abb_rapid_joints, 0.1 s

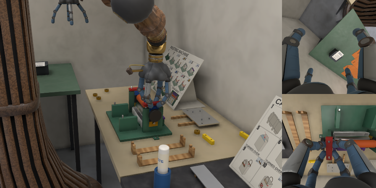R joints 70 73 -124 124 56 -74 19, 455 -294 147, -1 -1 -100, 71 70 -2, 31, tips 0 -26 178, 26 1 178, 1 25 178, -25 -1 178. L joints 14 93 100 130 -86 -80 -54, 204 660 383, 0 0 -100, 0 -100 0, 195, tips 0 110 179, 110 0 179, 0 -110 179, -110 0 179. Torso joints 546. Base. Camera 51 -1338 605, 30 89 -35, 95 -31 2
T_ROB_R: MoveAbsJ [70.3,73.4,-124.4,124.1,55.8,-74.0,19.4], vmax, fine, tool0;
T_ROB_R: g_MoveTo 30.9;
T_ROB_R: Set_thumb [0.0,-25.5,177.6];
T_ROB_R: Set_index [25.6,1.0,177.8];
T_ROB_R: Set_middle [1.4,25.0,177.8];
T_ROB_R: Set_ring [-24.6,-0.9,177.7];
T_ROB_L: MoveAbsJ [13.9,93.1,100.3,130.0,-85.7,-80.2,-54.0], vmax, fine, tool0;
T_ROB_L: g_MoveTo 195.4;
T_ROB_L: Set_thumb [0.0,109.7,178.9];
T_ROB_L: Set_index [109.7,0.0,178.9];
T_ROB_L: Set_middle [0.0,-109.8,178.8];
T_ROB_L: Set_ring [-109.8,0.0,178.8];
Set_torso [545.8];
Set_base [0.0,0.0,0.0];

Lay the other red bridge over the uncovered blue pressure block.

T_ROB_R: MoveAbsJ [70.2,73.0,-124.8,123.7,55.4,-73.8,19.3], vmax, fine, tool0;
T_ROB_R: g_MoveTo 15.5;
T_ROB_R: Set_thumb [0.0,-21.0,175.2];
T_ROB_R: Set_index [18.5,-4.7,174.6];
T_ROB_R: Set_middle [-4.5,18.8,174.8];
T_ROB_R: Set_ring [-18.5,5.6,174.7];
Set_base [0.0,0.1,0.0];
